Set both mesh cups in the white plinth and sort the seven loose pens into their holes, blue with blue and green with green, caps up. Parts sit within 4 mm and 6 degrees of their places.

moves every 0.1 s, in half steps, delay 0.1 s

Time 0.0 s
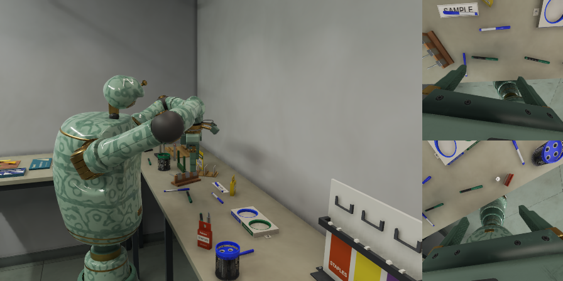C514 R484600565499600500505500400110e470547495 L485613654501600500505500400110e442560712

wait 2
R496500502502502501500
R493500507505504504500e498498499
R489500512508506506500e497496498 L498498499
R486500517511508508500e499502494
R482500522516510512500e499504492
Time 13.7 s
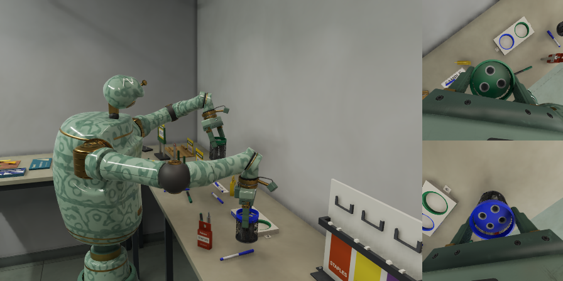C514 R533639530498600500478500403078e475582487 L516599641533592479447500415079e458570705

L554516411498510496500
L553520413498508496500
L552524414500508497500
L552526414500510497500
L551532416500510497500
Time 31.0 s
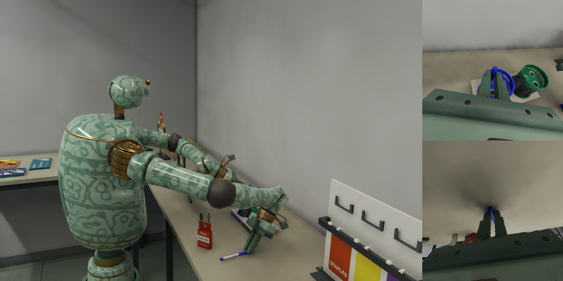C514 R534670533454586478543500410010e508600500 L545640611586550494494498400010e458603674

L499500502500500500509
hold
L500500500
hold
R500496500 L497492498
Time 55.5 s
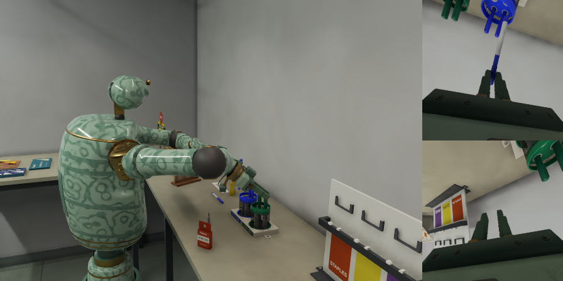C514 R553622545580560495507500600021e500569479 L536610613593533517479511597010e460598673

L511514481516502492500
L505530494508502496500
L500538500
L499534502
L497528500
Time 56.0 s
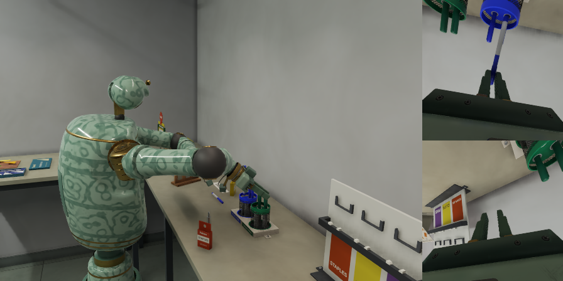C514 R553622545580560495506500600021e500569479 L539617609595526518481501598010e463600667

L498526499
L498528499
L500546500
L499564502e495522494
L497564500e496522492
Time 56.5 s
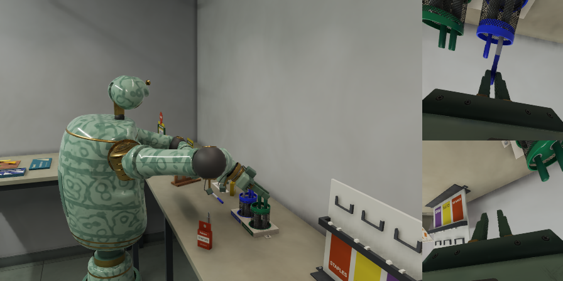C514 R553622545580560495506500600021e500569479 L539629609595526518481502598010e461606666

L497556500e494522491
L498538499e496516492
L498520499
hold
L500500500
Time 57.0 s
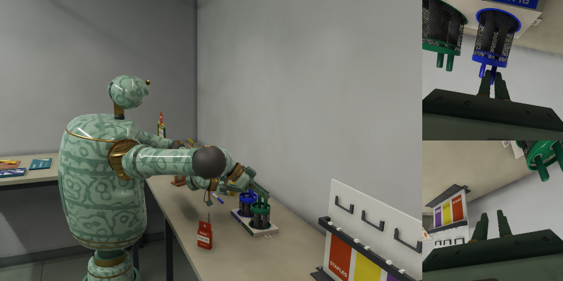C514 R553622545580560495506500600021e500569479 L539639609595526518481502598010e460610664

hold
hold
L500500500500500500509
hold
hold
L497498500
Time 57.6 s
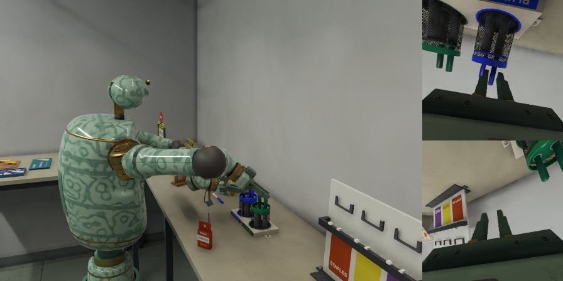C514 R553622545580560495506500600021e500569479 L539639609595526518481502598019e460610664

R498496503502500501510 L496492499
R492490519506502505500 L487458498
R486484537515504511500 L474428501
R480482559524506515500 L461450534496494505500
R474486577527508517500 L451490568491486509500e469508554
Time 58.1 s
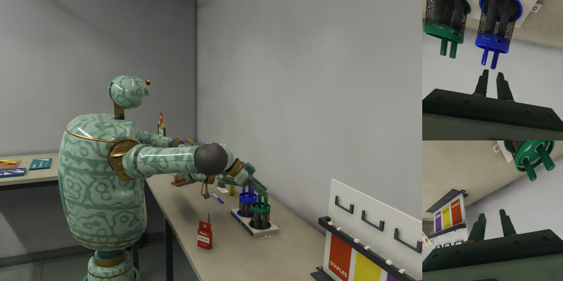C514 R551619551576565498509492599031e501567481 L535629610595527518480502598019e460608667

R471494585526510521500e522474558 L444512588489482509500e457514563
R471498585528512523500e520476554 L442514594489482509514
R470500582528512523500 L441514596490482510500
R470504582525510523500 L439514594490480510500
R470508582525512523500 L441516593490480510500
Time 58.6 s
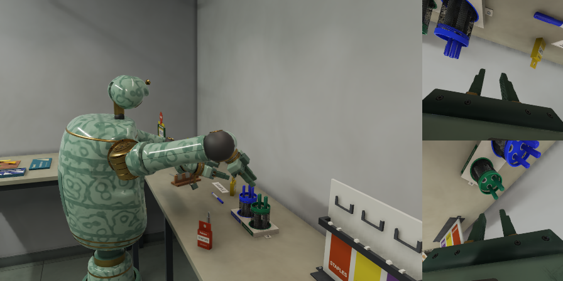C514 R543619573562578509523471593031e507562496 L520631634588537529465509593033e448610684

R471510585525512523500 L439516594490480510500
R470512582524512525500 L438514596490478510500
R470514582523514526500 L438514596490478510500
R472518581521514525500 L438514596489478509500e423476553
R470520579521514525500 L439514594490478507500e423470548
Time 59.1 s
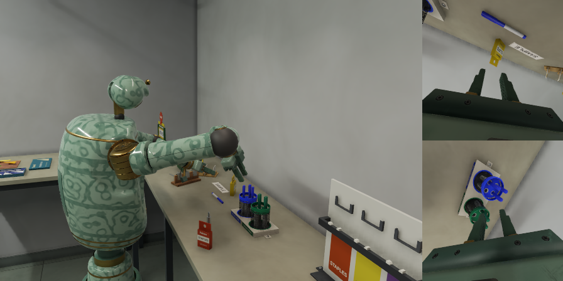C514 R535622596544588520544460580031e511563512 L503635659578548540448514584033e428610699

R470520579520514527500 L438514593491478509500
R471522578519516528500 L438514593491480509500
R471526578517516527500 L438512593493480507500
R471530578517516527500 L439510592494478508500
R472534576516516529500 L439512592494478508500
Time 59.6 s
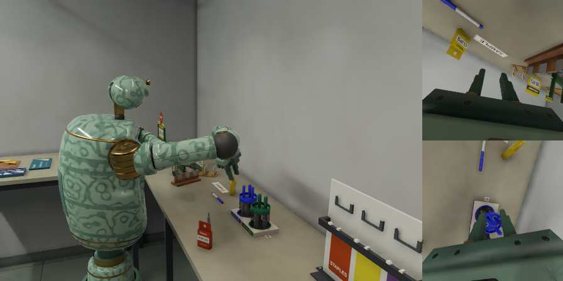C514 R526630621522592531568462563031e512571532 L484639687564558551430516569033e400599711

R473538572513514529500e494534553 L439512592493478507500
R473540569513514529500 L439510592493478507500
R475544566512516531500 L439510592495478506500
R476552561511516530500 L437512590495478506500
R477560555509516531500 L437512590495478506500
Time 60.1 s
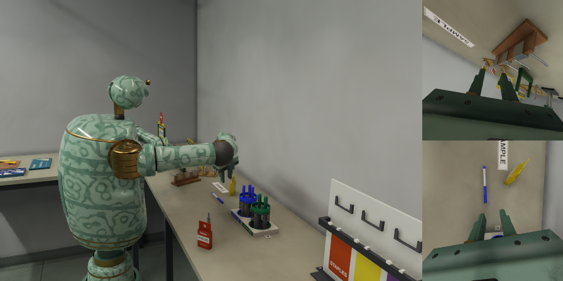C514 R520640638502592539584477550031e510580544 L469642710550564558417515554033e383590712

R481566548509516531500 L437510590495478506500
R483568537508516530500 L439510589495478506500
R488560523504512525500 L439510589496476505500
R495548511502508518500 L439510589496476505500
R498526503503504510500 L439510589496478505500
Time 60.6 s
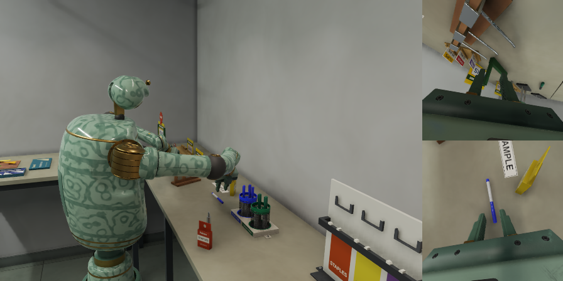C514 R515657649483588545593499537031e504596555 L452646735533569564407513534033e369581709

L439510589498478506500
L437510588498478506500
L437510590499478504500e488500496
L439510589499476504500
L438510586501476506500
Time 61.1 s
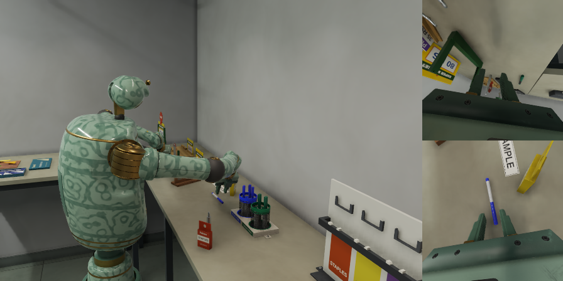C514 R515659649481587546593501536031e503599556 L436649760516572567401509514033e364578707

L437510588501478506500
L440510587501478506500
L439512589502476504500
L440514587502476504500
L438514586502478504500
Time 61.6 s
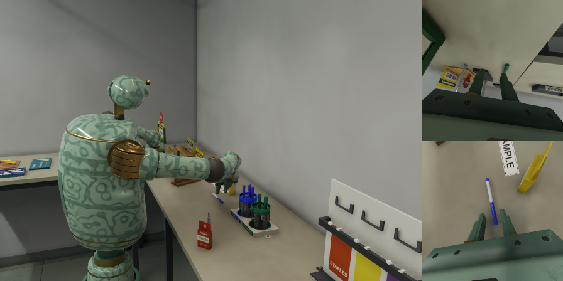C514 R515659649481587546593501536031e503599556 L418653785497573569400505491033e367581709

L440514583504478505500
L451514568504482505500
L467514550502486504500
L482508524
L495502506
